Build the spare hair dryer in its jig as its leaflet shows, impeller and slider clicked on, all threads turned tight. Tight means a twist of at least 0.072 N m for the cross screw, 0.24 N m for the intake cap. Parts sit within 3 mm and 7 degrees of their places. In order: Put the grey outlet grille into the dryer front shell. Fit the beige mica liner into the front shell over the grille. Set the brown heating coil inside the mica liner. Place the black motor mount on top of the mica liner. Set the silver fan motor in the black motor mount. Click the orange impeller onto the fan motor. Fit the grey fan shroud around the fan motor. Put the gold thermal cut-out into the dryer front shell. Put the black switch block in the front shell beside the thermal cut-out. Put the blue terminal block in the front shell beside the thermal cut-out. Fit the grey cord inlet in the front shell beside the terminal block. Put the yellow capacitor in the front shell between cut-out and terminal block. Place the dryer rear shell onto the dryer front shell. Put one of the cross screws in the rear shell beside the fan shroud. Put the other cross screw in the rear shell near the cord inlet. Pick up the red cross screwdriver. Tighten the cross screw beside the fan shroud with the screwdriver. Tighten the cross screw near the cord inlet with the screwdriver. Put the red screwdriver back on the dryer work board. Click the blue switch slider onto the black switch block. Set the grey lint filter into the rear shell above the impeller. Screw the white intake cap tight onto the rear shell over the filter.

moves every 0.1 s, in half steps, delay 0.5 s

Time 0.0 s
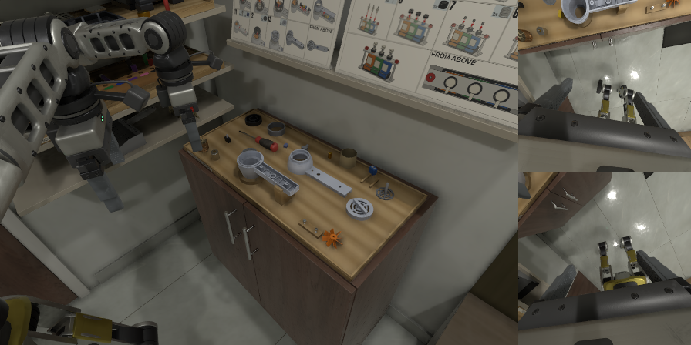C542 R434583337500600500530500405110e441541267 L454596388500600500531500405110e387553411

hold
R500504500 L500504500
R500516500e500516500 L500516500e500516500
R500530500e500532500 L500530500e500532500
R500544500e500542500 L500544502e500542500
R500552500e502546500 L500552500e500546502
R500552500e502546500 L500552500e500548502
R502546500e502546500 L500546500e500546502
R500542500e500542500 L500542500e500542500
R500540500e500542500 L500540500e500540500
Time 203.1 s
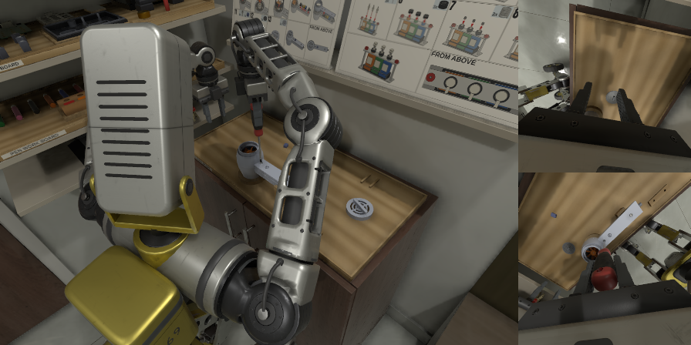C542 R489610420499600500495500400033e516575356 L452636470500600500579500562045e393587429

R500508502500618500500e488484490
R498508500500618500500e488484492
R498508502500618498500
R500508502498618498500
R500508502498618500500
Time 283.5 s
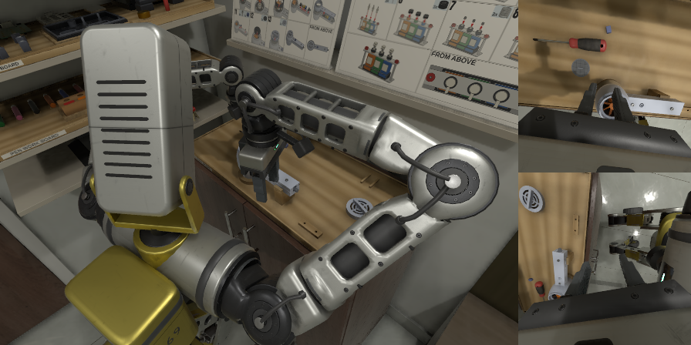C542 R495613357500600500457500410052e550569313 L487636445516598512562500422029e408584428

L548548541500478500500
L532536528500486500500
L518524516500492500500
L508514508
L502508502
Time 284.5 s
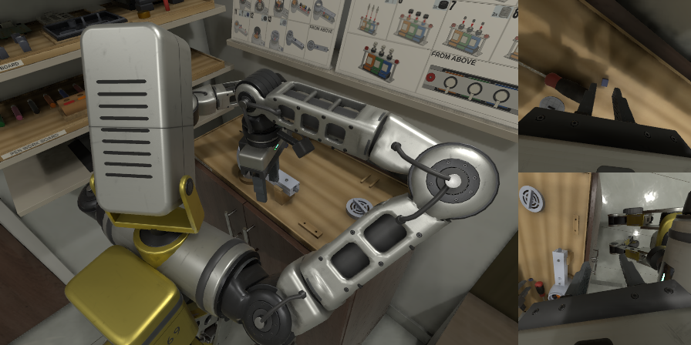C542 R495613358500600500457500410052e550569313 L510659465509598515587500450029e440600425

L502520504500502500500
L504538506
L504538506500502500500
L502524504
L502514502
L502508502
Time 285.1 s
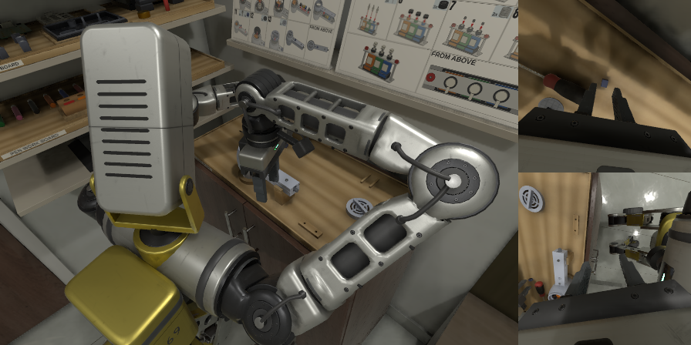C542 R495613357500600500457500410052e550569313 L510661465509598515586500450029e440601426

hold
L500502500
L500500500500500500478
hold
L500500500
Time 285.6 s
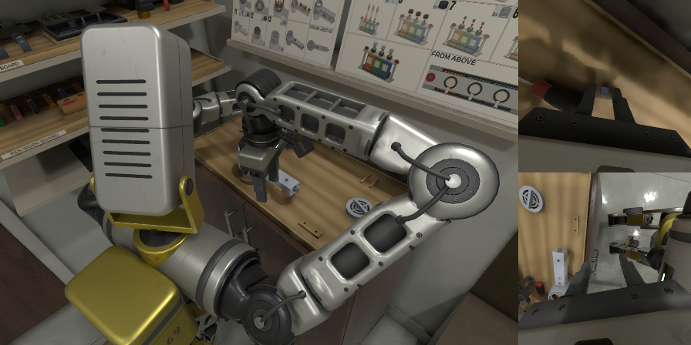C542 R495613358500600500457500410052e550569313 L511667466509598515586500449029e442605426

hold
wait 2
L498474500e498480496
L496448496
L490438486502496500500
L480446472500490500500
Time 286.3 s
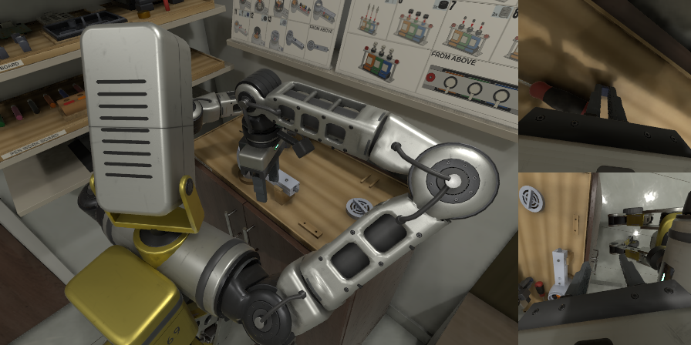C542 R495613358500600500457500410052e550569313 L511667466509598515586500449012e442606426

L465442454500482500500
L453434439500476500500e440430501
L447430431498474500500
L447430429498474500500
L449438431498474502500
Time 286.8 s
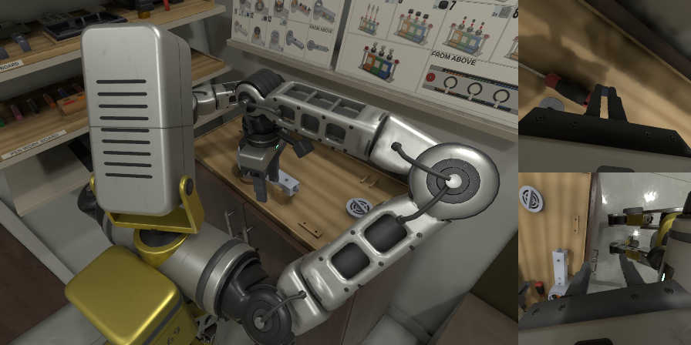C542 R495613358500600500457500410052e550569313 L509656463509598516588500452012e437597426

L455448436498474502500e458452482
L463468440498472502500e470460482
L469488440498466500500e480470482
L471498432500454500500
L473498424500444500500
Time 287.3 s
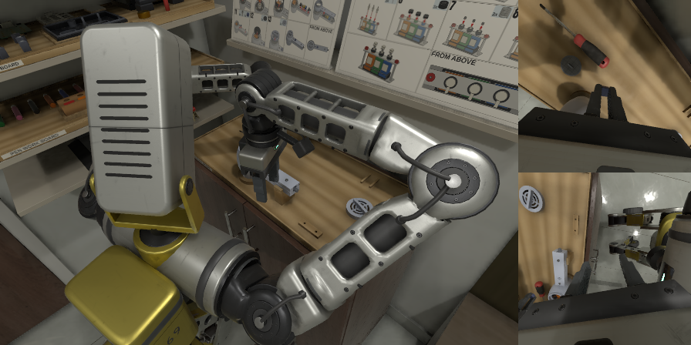C542 R495613358500600500457500410052e550569313 L495638445505598518596500473012e421581425

L477498422498440500500
L485502430498438500500
L507506452500440502500e534478472
L530512474500446502500e552488475
L538522490500456500500e552502485
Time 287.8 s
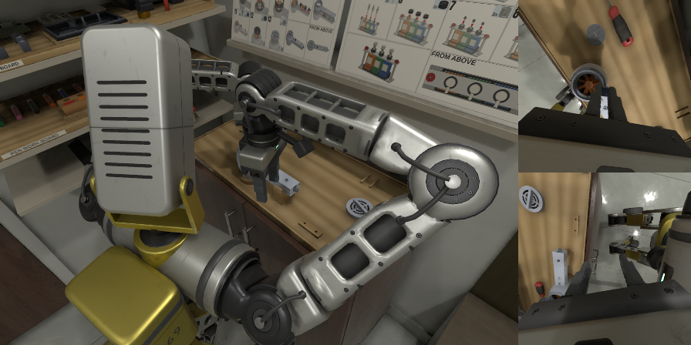C542 R495613358500600500457500410052e550569313 L487634428499598519599499510012e416571419

L532534496500466498500e542510494
L520532498500478498500
L512524500500488500500
L506516500
L502512500
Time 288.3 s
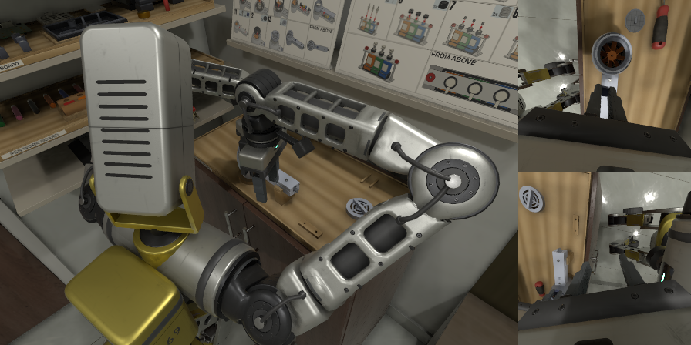C542 R495613357500600500457500410052e550569313 L490637416489598515582500557012e425567413

L500508500
hold
L500502500
hold
hold
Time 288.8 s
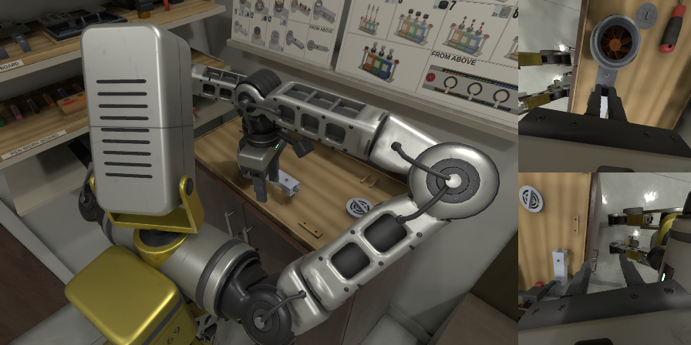C542 R495613358500600500457500410052e550569313 L493643416488598514575500566012e430570413

hold
L500504502
L500508502
L500510502
hold
L500504500
hold
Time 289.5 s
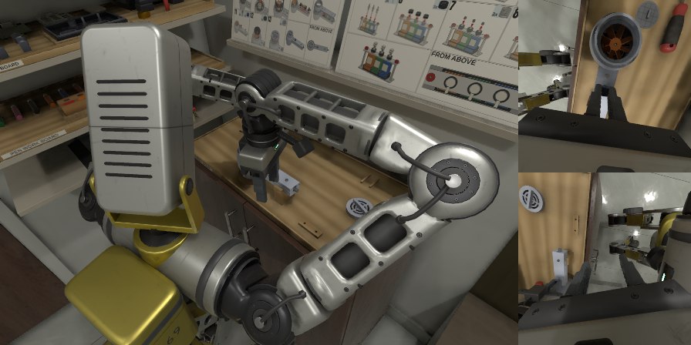C542 R495613357500600500457500410052e550569313 L493644416488598514575500566012e430570413

L498502500
hold
L500500498
hold
hold
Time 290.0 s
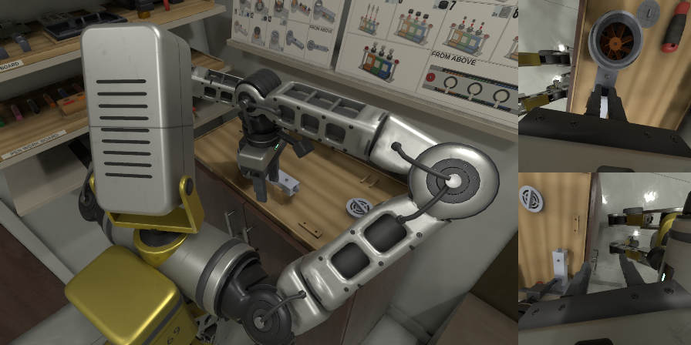C542 R495613358500600500457500410052e550569313 L493645416488598514575500566012e431571414

L500502502
hold
hold
hold
hold
L500504500
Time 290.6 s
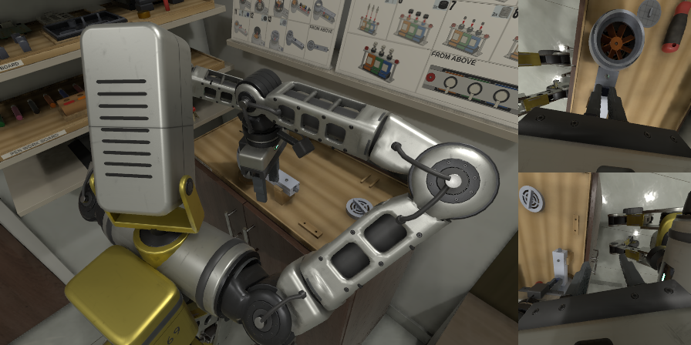C542 R495613358500600500457500410052e550569313 L493645416488598514575500566012e431571414

L500508500
L500510500
L500510500
L500514500
L500516500
L500518500498502500500
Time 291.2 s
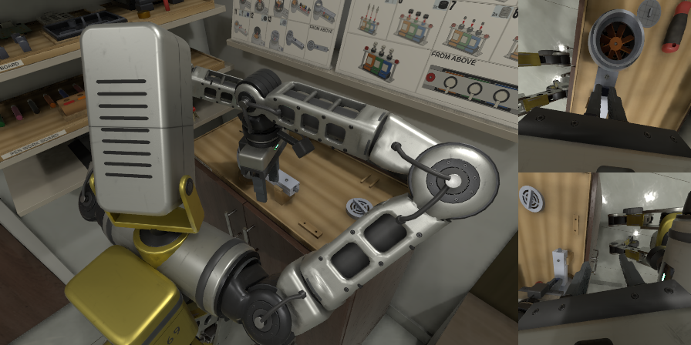C542 R495613357500600500457500410052e550569313 L493646416488598514575500566012e431571414

L500518500
hold
hold
L500512500
L500508500
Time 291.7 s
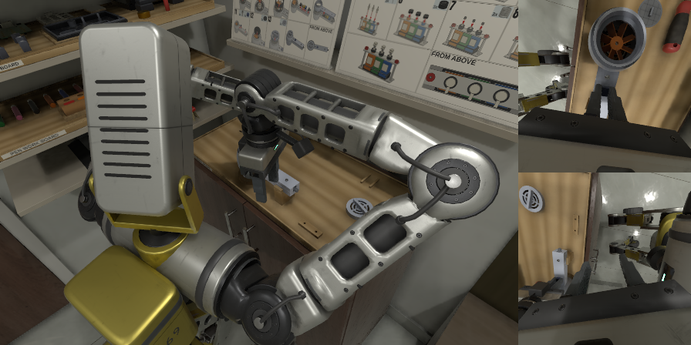C542 R494613357500600500457500410052e550569313 L493647416488598514575500566012e431571414

L500504500
L500502500
L500500500
hold
hold
L500500500500500500510
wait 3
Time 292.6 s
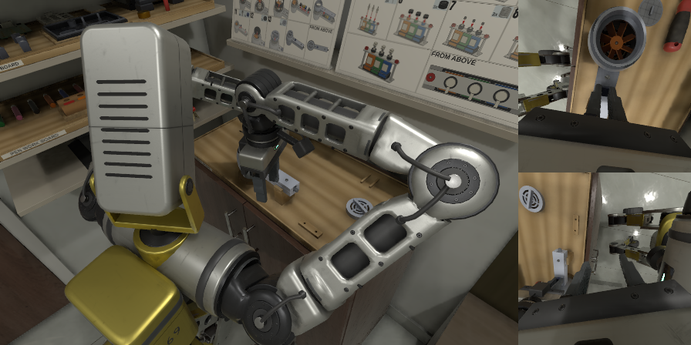C542 R495613358500600500457500410052e550569313 L493647416488598513575500566012e431571414

R510508504500494500536 L500486502
R530522514500480500500 L500462504e490484490
R550538523500468500500 L496446514500500498497e482482492
R564550529500458500500 L490448528498502498500e474490500
R572554533500452500500 L485464548494504496500e468500514
R576556535500450500500 L479482566494506496500
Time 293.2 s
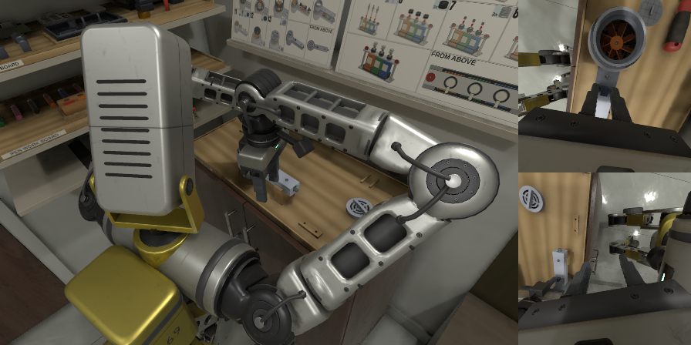C542 R495614358500600500459500409073e551569313 L493646416488598513575500566022e431571414

R574556535500450500500 L471496582492508494500
R574558533500450500500 L463502596492510494500
R574556533500450498500 L465502596492510494500
R576556533502450498500e516542494 L471502580494508494500
R576556535502450500500e514538492 L479510558494506496500
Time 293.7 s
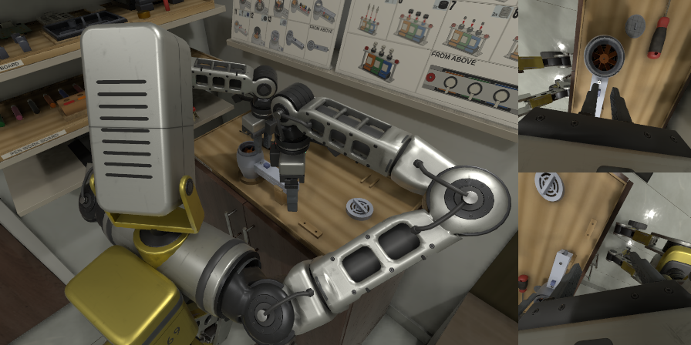C542 R512626366499600500496500400088e560583313 L490635426491599511577500564019e423570416

R574556535500450500500 L486524540
R574556535500450498500 L488548534498502498500
R574556533502450498500 L488574538498504496500
R568552531502452500500 L486586540496504496500
R560544527500460500500 L488580536496504498500
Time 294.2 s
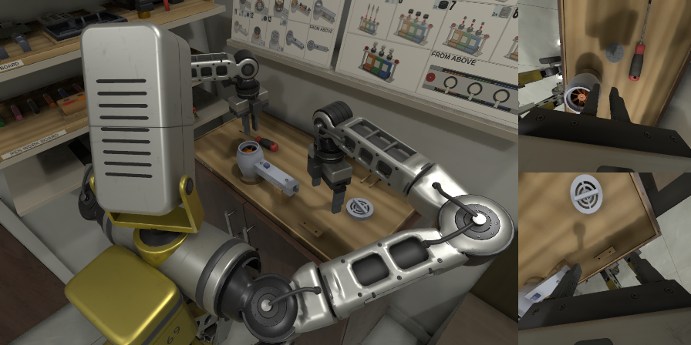C542 R532642375499600500541500409088e566597312 L482636448497600504582500557019e414578424

R544532522500470500500 L490558526
R528520514502480498500 L494536516
R514510508502488498500 L496520508500500498500
R508504504 L498512504
R504502502500498500500 L498506502
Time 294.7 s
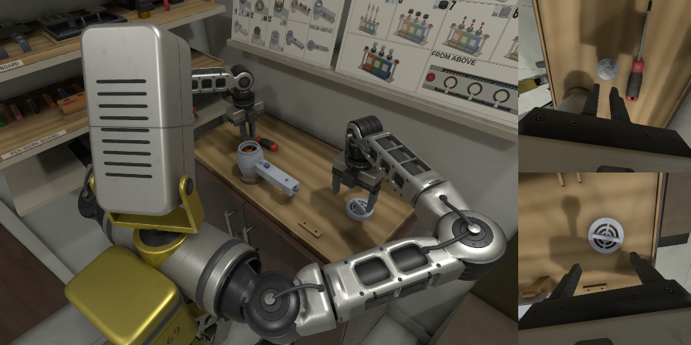C542 R551656383500600499575500434088e568606313 L478654458500600500584500555019e413588430

hold
L500500500
hold
hold
L500516500500486500500
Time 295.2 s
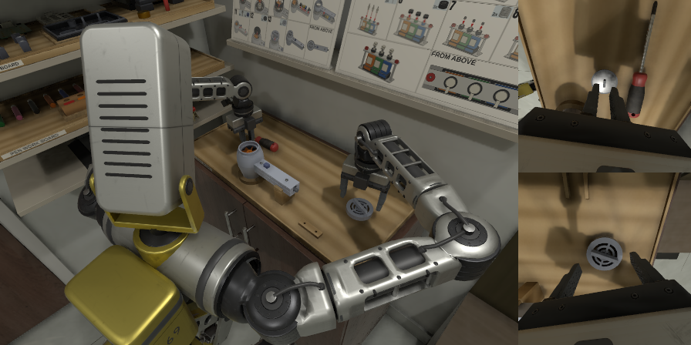C542 R556659385500600500582500443088e568607314 L477660461500600500584500554019e412592431

L500532500500474500500
L500536500500476500500
L502528500500486500500
L502518498
L500512500e498512504
Le496512504
hold
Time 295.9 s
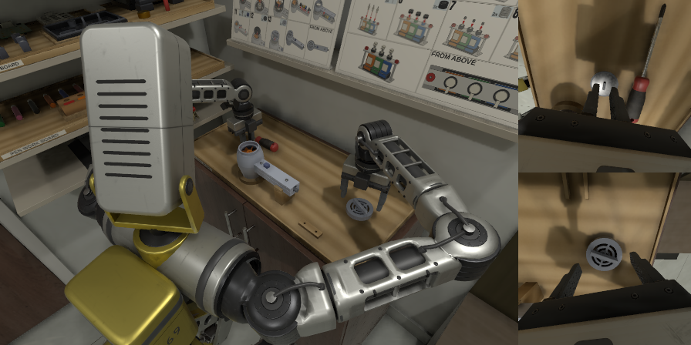C542 R556659385500600500582500443088e568607314 L477664461500600500577500564019e413593432

hold
L500502500500500500481
hold
hold
hold
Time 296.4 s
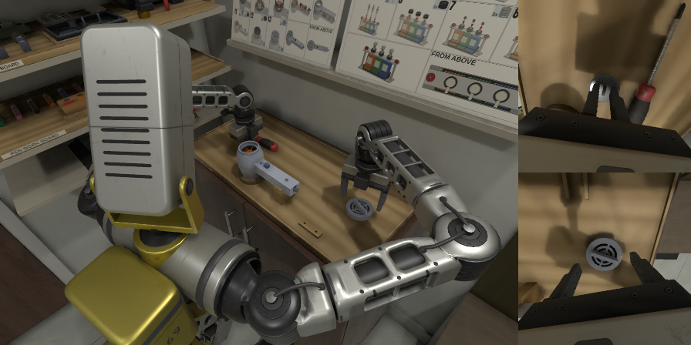C542 R556659385500600500582500443088e568608314 L478668460500600500574500567019e413596433

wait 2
L500472496
L500440488500502500500
R500500500 L502408478500504500500
L504394470500504500500e492448480
L506388462500506500500e498446478
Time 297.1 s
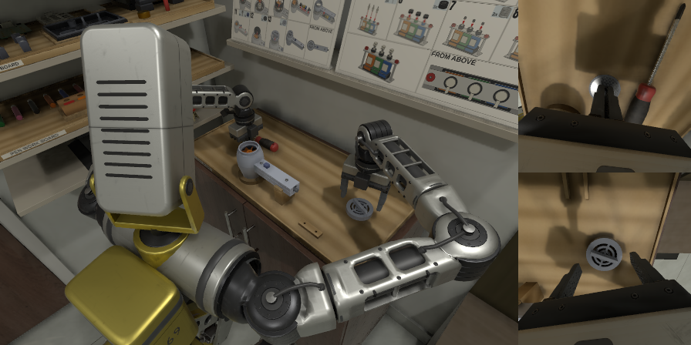C542 R556659385500600500582500443088e568608314 L477668460500600500574500567004e413596433

L505396452500508502500e496452476
L505424432498510502500e494460480
L507456416498512500500e490468482
L509482416500514500500
L507500430500512500500
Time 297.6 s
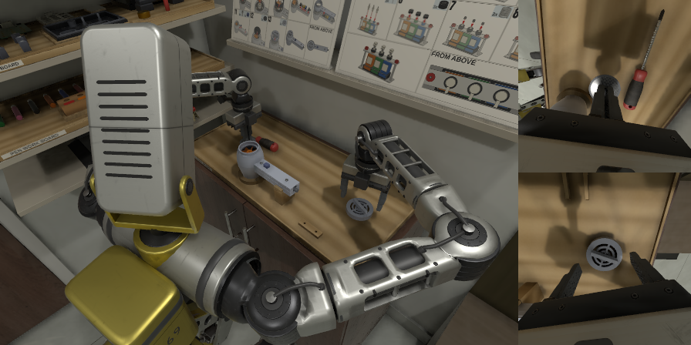C542 R556659385500600500582500443088e568607314 L478647455501600500576499565004e410585429

L505510454
L502516474498504500500
L502516488
L502512496
L500508500
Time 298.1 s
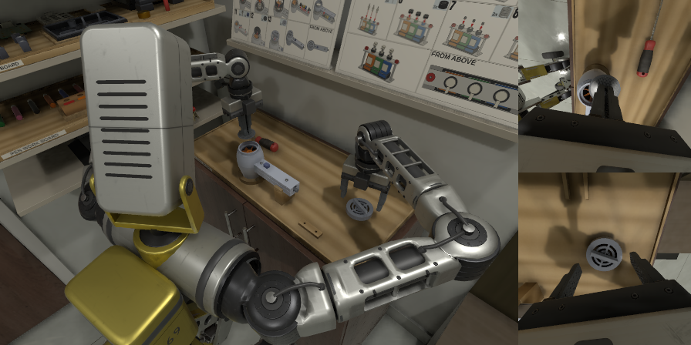C542 R556659385500600500582500443088e568608314 L480633436500600501583500556004e408578425

L500506500
L500504500
hold
hold
hold
